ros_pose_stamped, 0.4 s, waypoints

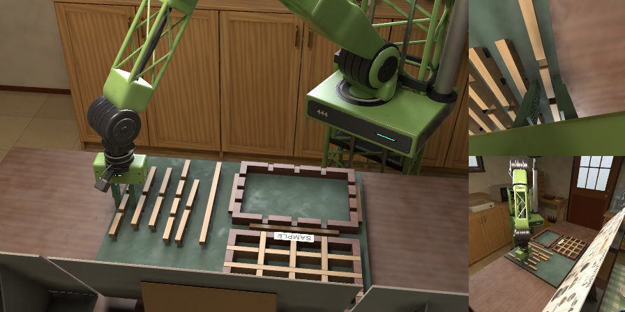R 843 -211 22, 0 0 -100, 53 -84 0, 26. Camera 1513 613 954, -64 -48 -60, -61 80 0
pose: {position: {x: 0.8432, y: -0.2106, z: 0.0223}, orientation: {x: -0.960, y: -0.278, z: 0.002, w: 0.001}}
gripper: {position: 0.0256}

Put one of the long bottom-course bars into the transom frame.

pose: {position: {x: 0.8428, y: -0.2101, z: 0.0139}, orientation: {x: -0.961, y: -0.278, z: 0.001, w: 0.001}}
